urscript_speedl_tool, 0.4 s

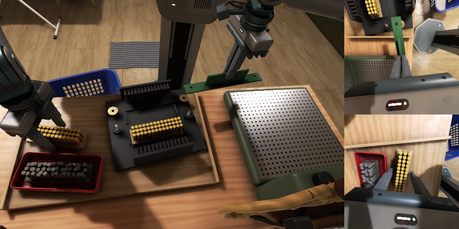R -286 545 249, 0 100 0, 9 0 100, 64. L 216 428 425, 0 100 0, -28 0 96, 5. Base. Camera 590, 8 85 53, 100 -10 0

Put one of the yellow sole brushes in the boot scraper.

speedl(in_tool([0.001, 0.001, 0.007, 0.00, 0.00, 0.00]), a=5) # right
rq_move(128) # right
speedl(in_tool([0.000, 0.000, 0.000, 0.00, 0.00, 0.00]), a=5) # left
rq_move(255) # left
set_base([0.000, 0.000, 0.000])
